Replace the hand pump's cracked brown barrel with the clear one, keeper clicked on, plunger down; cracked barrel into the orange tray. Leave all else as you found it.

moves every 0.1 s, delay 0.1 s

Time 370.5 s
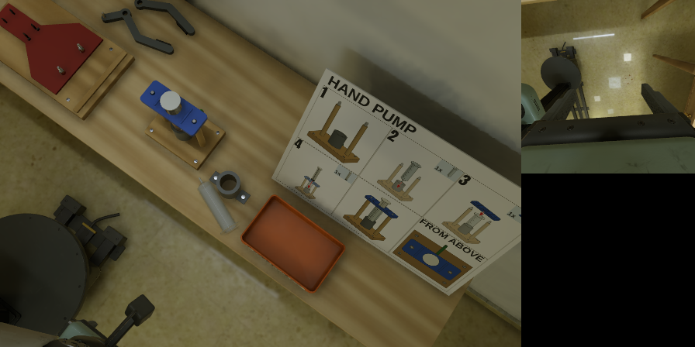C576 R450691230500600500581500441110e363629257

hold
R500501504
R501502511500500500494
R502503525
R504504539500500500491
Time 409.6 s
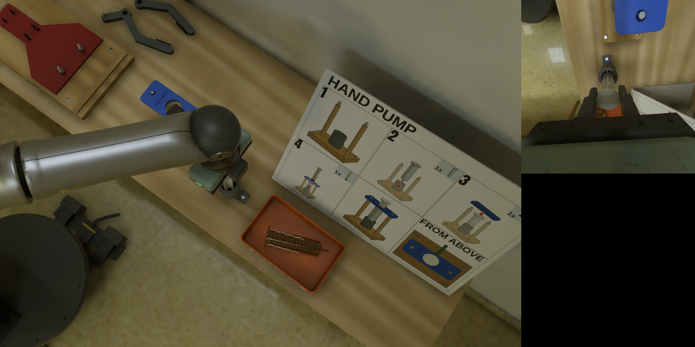C576 R483725305500600500558500581034e396657281

R499472500
R499462501
R493456503
R486454506
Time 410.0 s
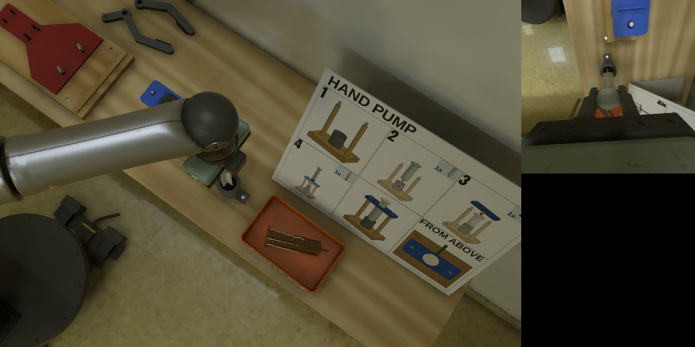C576 R482711305500600500558500581034e395656282

R477452510
R471454514
R468456519
R470460525
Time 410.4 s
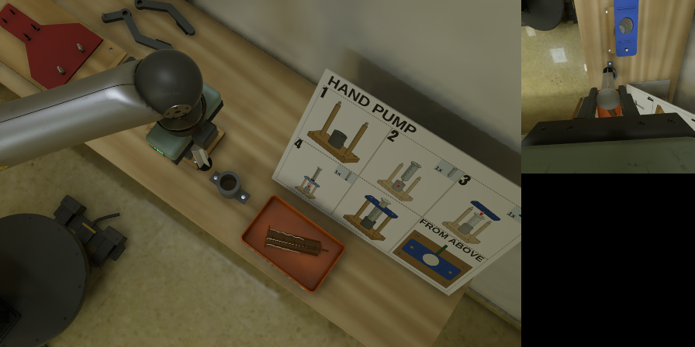C576 R471690310501600500558500581034e387647283

R476472537
R482485547
R487498543
R490505532
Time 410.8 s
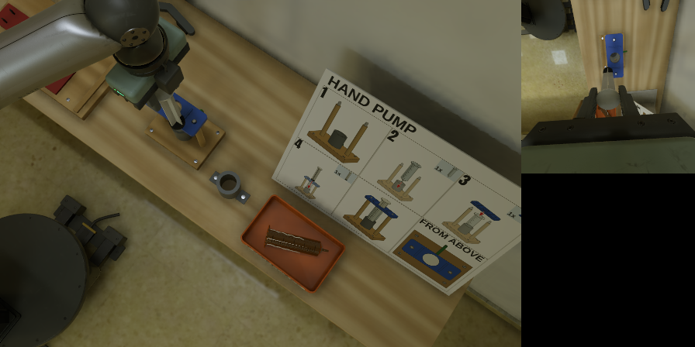C576 R461680327500600500558500582034e382643290

R494511518
R497512507
R499507501
hold
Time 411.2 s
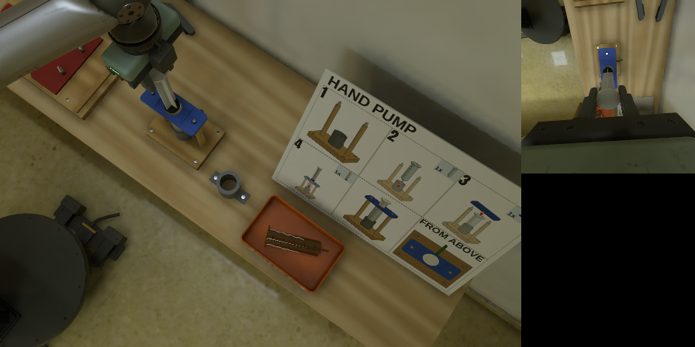C576 R459684334500600500558500581034e380643293

hold
hold
R500502500
R500506501
R500509501
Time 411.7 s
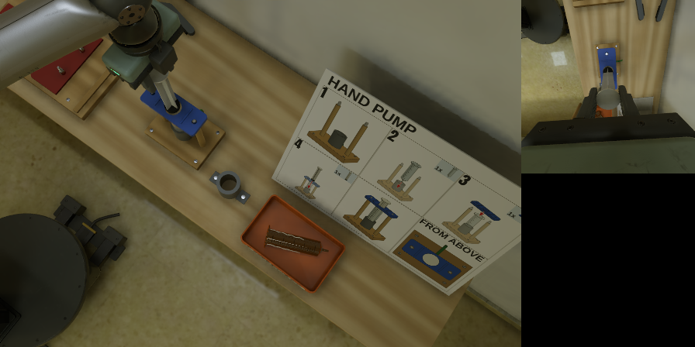C576 R459685334500600500558500581034e380643293

R500512500
R500514500
R500517500
R500527500
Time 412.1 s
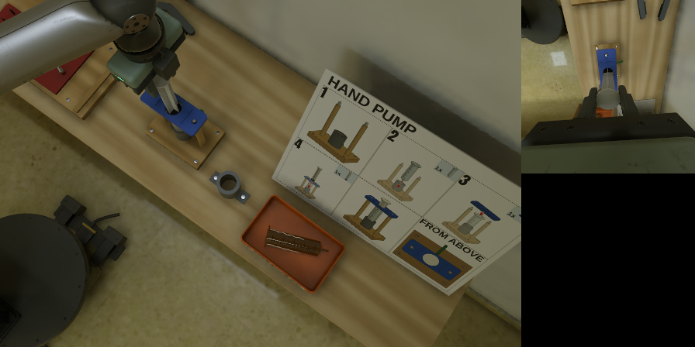C576 R459691334500600500558500581034e380642292

R500536500
R500540500
R500538500
R500528500
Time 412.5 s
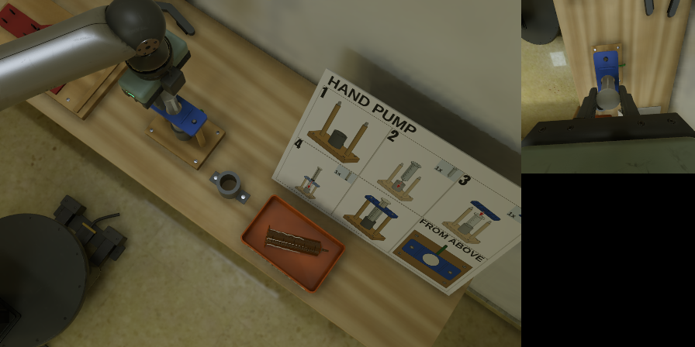C576 R459704334500600500558500581034e379642291

R501518500
R500512500
R500509500
R500504500
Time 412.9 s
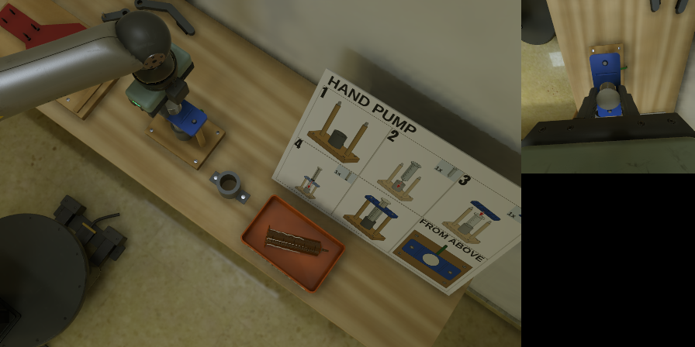C576 R459714334500600500558500581034e380643291

hold
hold
R500502500500500500536
R500499500
R500492500
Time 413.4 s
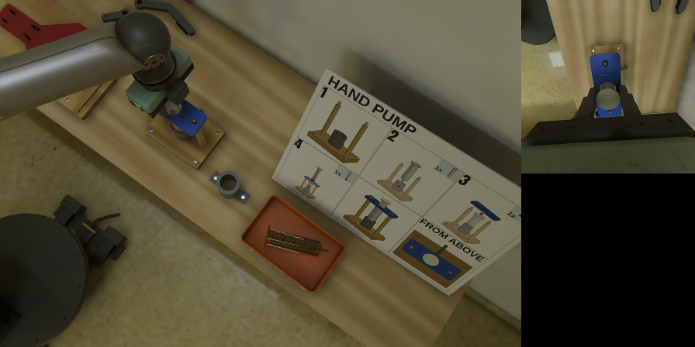C576 R459715334500600500558500581052e380643291

R500484500
R499473499
R497464495
R490466486
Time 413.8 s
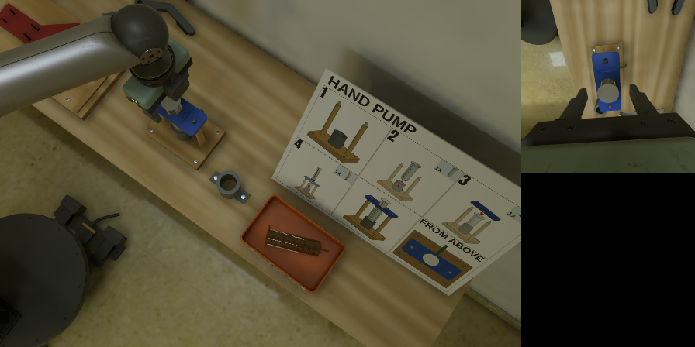C576 R459710334500600500558500581070e379642291

R485473478
R485482480
R490490487
R496496494
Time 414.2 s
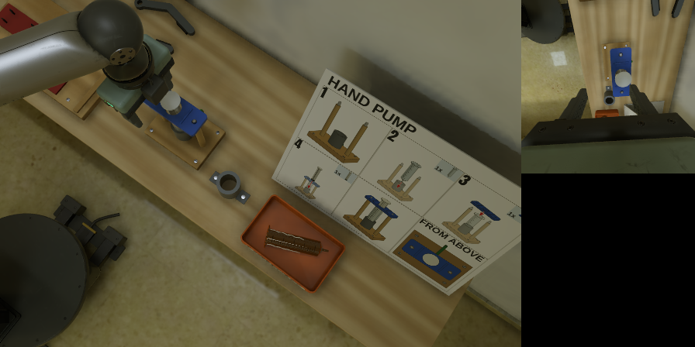C576 R454695327500600500558500581070e372635286

hold
hold
hold
hold
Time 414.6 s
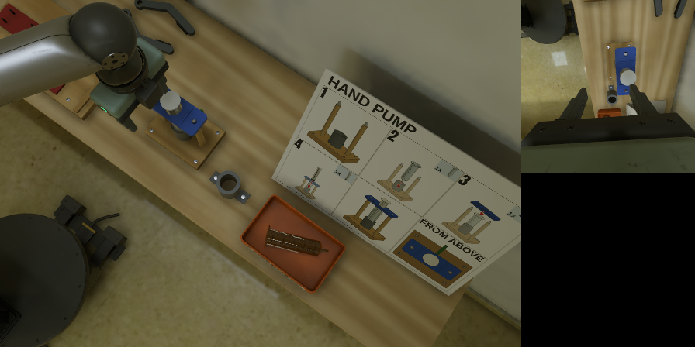C576 R453694325500600500558500581070e371634285

hold
hold
hold
hold
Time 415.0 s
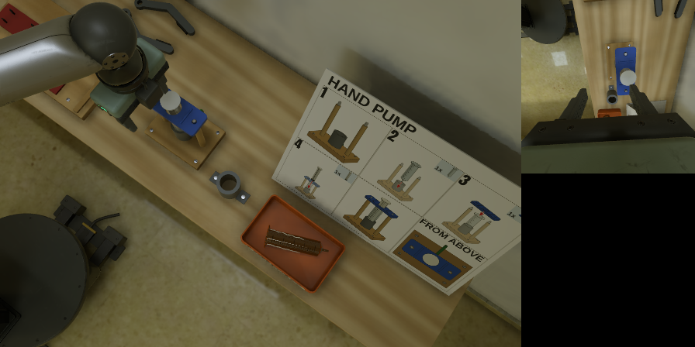C576 R453694325500600500558500581070e371634285

hold
hold
hold
hold
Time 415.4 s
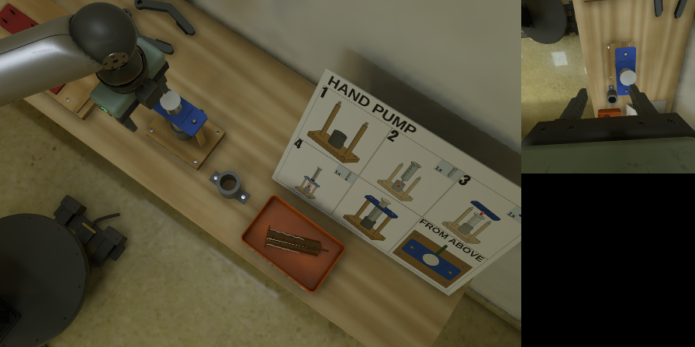C576 R453694325500600500558500581070e371634285

done
